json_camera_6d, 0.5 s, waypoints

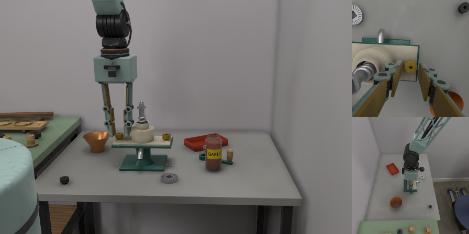R -185 39 1297, 2 96 27, -99 -3 15, 37. Base. Camera 512, -1 -96 -27
{"arm": {"position": [-0.185, 0.039, 1.297], "rotation": [-0.149, 0.274, -0.950, -0.989, -0.025, 0.148], "gripper": 0.037}, "base": [0.000, 0.000, 0.000]}

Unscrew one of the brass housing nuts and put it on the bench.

{"arm": {"position": [-0.186, 0.041, 1.290], "rotation": [-0.836, 0.166, -0.524, -0.549, -0.218, 0.807], "gripper": 0.037}, "base": [0.000, 0.000, -0.001]}
